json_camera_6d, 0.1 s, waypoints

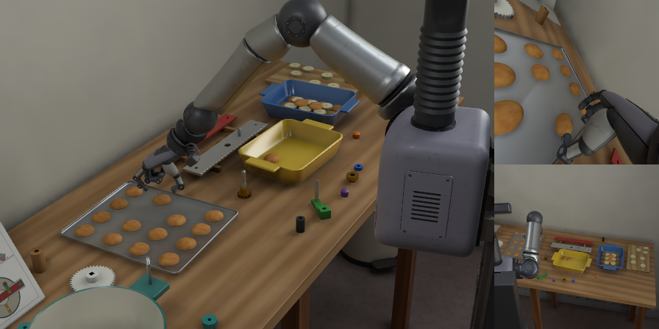R -186 59 1518, 3 87 49, -99 -4 14, 32, tips 13 9 92, 13 70 93, 6 36 63, -8 34 55. Base. Camera 822, -3 -87 -49
{"arm": {"position": [-0.186, 0.059, 1.518], "rotation": [-0.144, 0.494, -0.858, -0.989, -0.045, 0.140], "gripper": 0.032, "thumb": [0.013, 0.009, 0.092], "index": [0.013, 0.070, 0.093], "middle": [0.006, 0.036, 0.063], "ring": [-0.008, 0.034, 0.055]}, "base": [0.000, 0.000, 0.000]}

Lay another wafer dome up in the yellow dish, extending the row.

{"arm": {"position": [-0.184, 0.072, 1.525], "rotation": [-0.143, 0.496, -0.857, -0.989, -0.049, 0.137], "gripper": 0.032, "thumb": [0.012, 0.008, 0.092], "index": [0.013, 0.070, 0.093], "middle": [0.006, 0.036, 0.063], "ring": [-0.008, 0.033, 0.056]}, "base": [0.000, 0.000, 0.000]}
